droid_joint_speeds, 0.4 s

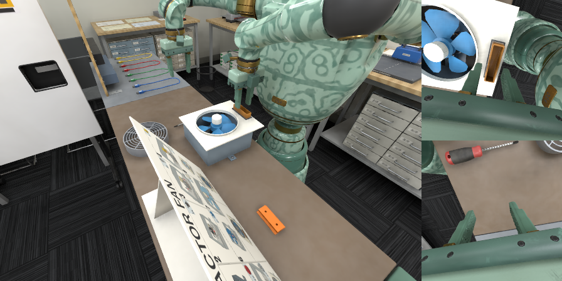R joints 107 86 -103 133 -124 105 -64, 334 -357 180, 0 1 -100, 98 -20 -1, 62. L joints 108 -5 -108 114 -111 81 -8, 278 -68 137, 0 -1 -100, -98 21 0, 36. Torso joints 323. Base. Camera 759 293 491, -50 -55 -67, -74 68 -1

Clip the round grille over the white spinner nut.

[-0.14, -0.75, 0.09, -0.74, 0.13, -0.14, 0.08, 0.44, 0.22, 0.68, -0.04, 0.30, 0.14, 0.01, -0.45, 0.67, 0.000, 0.000, 0.000, 0.000]
